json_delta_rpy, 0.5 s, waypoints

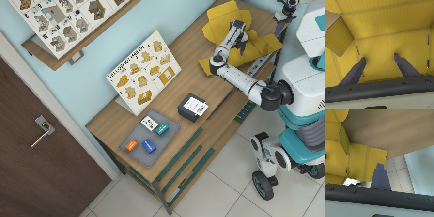R 579 -165 58, 12 15 -98, 3 -99 -14, 0. L 566 131 16, 9 0 -100, 1 -100 0, 91. Base. Camera -531 778 1400, 56 -6 -83, -34 -93 -15

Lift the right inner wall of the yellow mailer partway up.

{"right": {"position": {"x": -12.7, "y": -34.9, "z": -15.7}, "rotation": {"roll": -8.4, "pitch": 6.6, "yaw": -0.5}}, "left": {"position": {"x": -0.1, "y": 0.1, "z": -11.8}, "rotation": {"roll": 0.2, "pitch": 0.1, "yaw": 0.0}, "grip": 0.72}}
